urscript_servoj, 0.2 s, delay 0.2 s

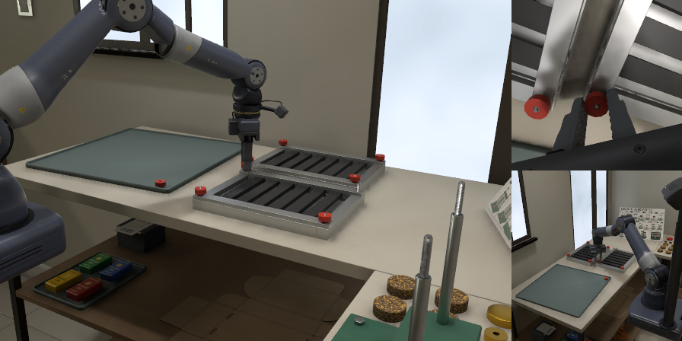R joints 26 58 54 0 69 27, 594 -256 49, -1 1 -100, -79 -61 0, 25. Torso joints 511. Base. Camera -505 -889 445, 83 46 -31, 49 -87 1
servoj([0.4488, 1.0102, 0.9396, 0.0026, 1.2014, 0.4637])
rq_move(197)
set_torso([0.511])
set_base([0.000, 0.000, 0.0000])

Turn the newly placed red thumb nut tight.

servoj([0.4473, 1.0056, 0.9479, -0.0006, 1.1870, 1.3686])
rq_move(220)
